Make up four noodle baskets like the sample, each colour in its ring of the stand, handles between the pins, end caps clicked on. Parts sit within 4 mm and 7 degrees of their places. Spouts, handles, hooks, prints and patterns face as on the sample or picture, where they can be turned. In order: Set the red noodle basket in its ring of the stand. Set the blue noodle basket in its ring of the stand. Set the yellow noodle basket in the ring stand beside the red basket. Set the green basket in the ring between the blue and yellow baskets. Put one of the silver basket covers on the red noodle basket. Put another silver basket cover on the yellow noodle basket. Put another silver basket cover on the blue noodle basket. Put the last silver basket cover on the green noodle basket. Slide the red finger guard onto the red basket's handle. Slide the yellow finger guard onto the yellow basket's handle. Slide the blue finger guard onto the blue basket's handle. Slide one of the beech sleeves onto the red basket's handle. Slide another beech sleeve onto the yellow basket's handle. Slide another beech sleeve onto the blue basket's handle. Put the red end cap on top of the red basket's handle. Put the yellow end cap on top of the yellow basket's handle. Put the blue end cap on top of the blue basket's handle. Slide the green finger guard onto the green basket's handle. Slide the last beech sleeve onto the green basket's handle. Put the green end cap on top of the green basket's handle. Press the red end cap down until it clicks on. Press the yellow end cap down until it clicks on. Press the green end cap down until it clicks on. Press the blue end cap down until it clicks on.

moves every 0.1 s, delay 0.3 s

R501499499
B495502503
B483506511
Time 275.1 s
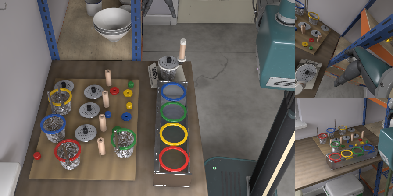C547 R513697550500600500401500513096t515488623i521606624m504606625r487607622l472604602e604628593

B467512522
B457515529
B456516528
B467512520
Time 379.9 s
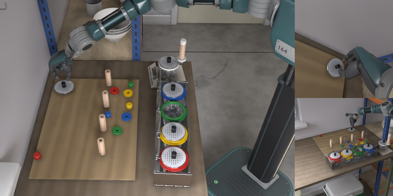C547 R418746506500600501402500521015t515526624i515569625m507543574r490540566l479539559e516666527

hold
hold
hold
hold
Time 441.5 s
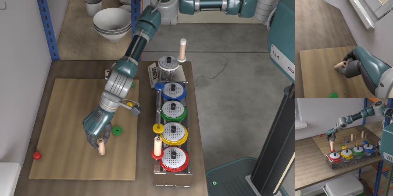C547 R462743426499600500427500431007t515531624i516563625m507544570r491540562l479540556e517660510

R502498500m500500497r500501497l500501498
R502489500
R502478500m500500497r499501498l500501498
R506465500
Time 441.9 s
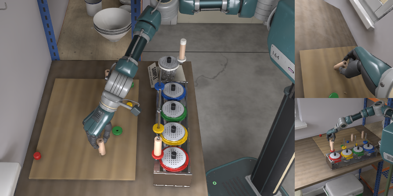C547 R462743426499600500428500431007t515532624i516564625m507544567r491540559l479540553e517660510

R511457502
R521452504m500501499r500502499l500501499e503471518
R529452506e505469521
R537455507501499500500
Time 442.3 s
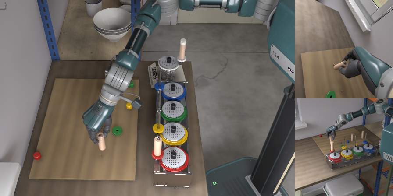C547 R464731427499600500427499431007t515532624i516564625m507544564r490541557l478541551e517654514

R541459508
R543461509
R545462510e510478522
R547465510e511478521
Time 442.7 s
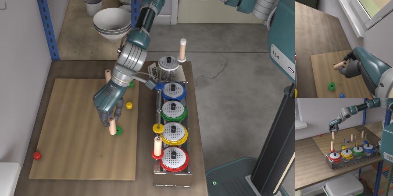C547 R477713429499600500428499431008t515532624i516564625m507545563r490543556l478542551e520642523

R548469509500499499500
R546476509
R540483508
R529490506
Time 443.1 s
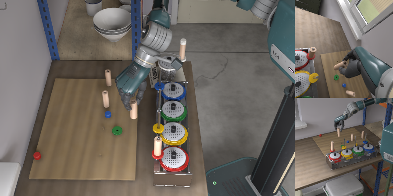C547 R495698433499600500428499431008t515532624i516564625m507545563r490543556l478542551e524634532

R518495503
R509498501
hold
hold
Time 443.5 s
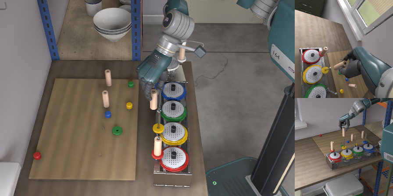C547 R507693436499600500428499430008t515532624i516564625m507545563r490543556l478542551e526631536

R501500499
hold
hold
hold
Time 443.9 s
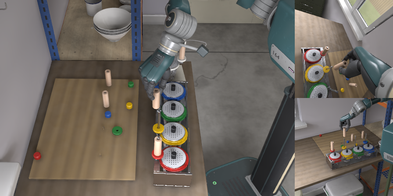C547 R507693436500600500428500430008t515532624i516564625m507545563r490543556l478542551e526631536

R507502496499500501500
R512504493498500502500
R512507493498500502500e498501497
R507508496e499500498
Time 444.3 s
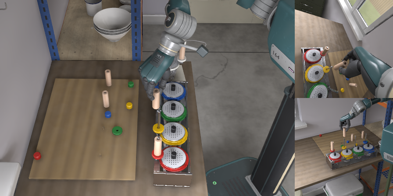C547 R508694436500600499428499430008t515532624i516564625m507545563r490543556l478542551e526631535

R503507499e499503500
R502505500e499504501
R501503500
hold
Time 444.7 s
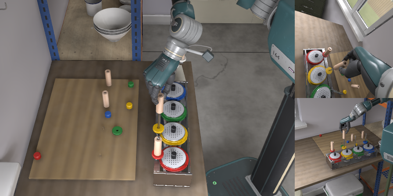C547 R511697434498600498428497430008t515532624i516564625m507545563r490543556l478542551e525632534

hold
hold
hold
R502508499
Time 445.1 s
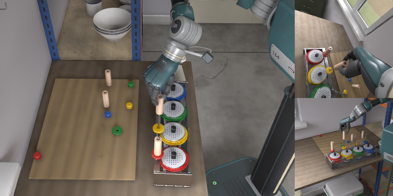C547 R511697434498600498428497430008t515532624i516564625m507545563r490543556l478542551e525632534

R502518499
R502528500
R501531500499500500500
R501531499e495517497
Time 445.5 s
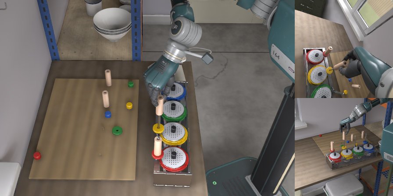C547 R511701434498600498428497430008t515532624i516564625m507545563r490543556l478542551e524634533

R502528499e496514496
R502520499
R502512499
R501504499
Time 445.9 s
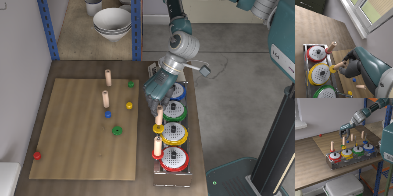C547 R511713434498600497428496430008t515532624i516564625m507545563r490543556l478542551e522641532

hold
hold
R502500500t500507498i501491497
R502501500t500502499i500497499
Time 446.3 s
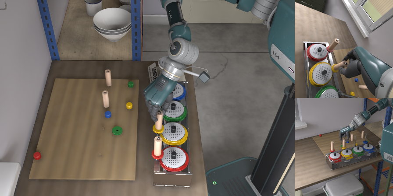C547 R511716434498600497428496430008t515532624i516563625m507545563r490543556l478542551e522643531

R502502500t500499500i500501500
R501501499i500502500
Rt500499500i500502500
R501497499t500498500i500502500
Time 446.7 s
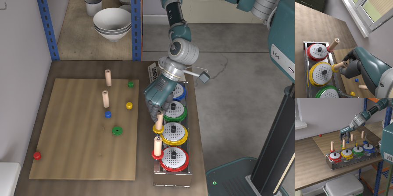C547 R511717434498600497429496430009t515530624i516564625m507545563r490543556l478542551e522643532

R502488500t500494500i500505500m500499502r500499501l500499501
R502477500t500494500i500505500m500499505r500497503
R501471500t500495500m500498507r500498506l501498505
R499473502501501500500m499499507r500499504l501499503
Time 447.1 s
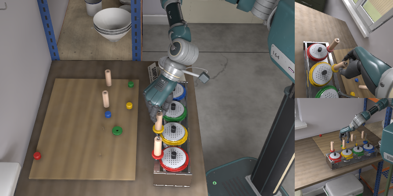C547 R511715434498600497428496430014t515527624i516568625m507545563r490542556l478542551e522642532

R490484510501505500500m499500506r500500503l501499506e506489510
R481497519500509500500r500500502
R472510528500513500500r500500502l500499504
R467518534501516500500r500500502
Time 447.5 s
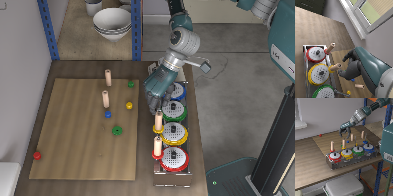C547 R510706435498600497428497431019t515523624i516571625m506543571r490540561l479540555e523638533

R464521536501517500500r500500502e506513519
R465522535501517499500r500500502e506510518
R465521535500516500500r500500502
R465521535501516500500
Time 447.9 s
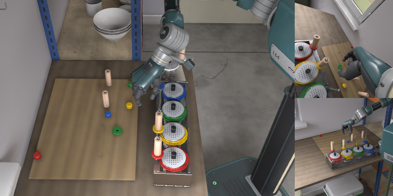C547 R498710447498600498416497446020t515522624i516572625m506543574r490540564l478539559e526640540

R464522536501517500500m500500501
R464521536501517499500e503511508
R464521536500517500500e502508505
R465520534500516500500
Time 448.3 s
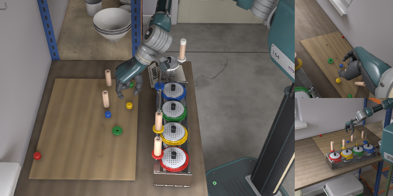C547 R482720463499600500405499469020t515522624i516572625m506543574r490540566l479539560e529646547

R469518531500515500500
R474515526500513500500
R483510518500509500500
R491506510501505500500
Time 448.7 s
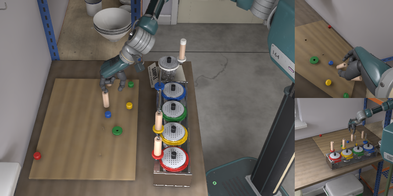C547 R467729478500600500400500491020t515522624i516572625m506543574r490540566l479539560e529649549

R497501504
hold
hold
hold
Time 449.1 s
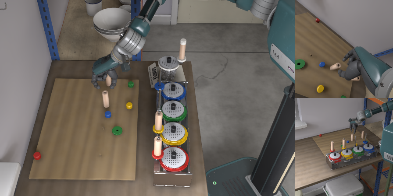C547 R462732483500600500400500500020t515522624i516572625m506543574r490540566l479539560e529651548

hold
R501508497
R501516494500501501500
R501522495e494509490
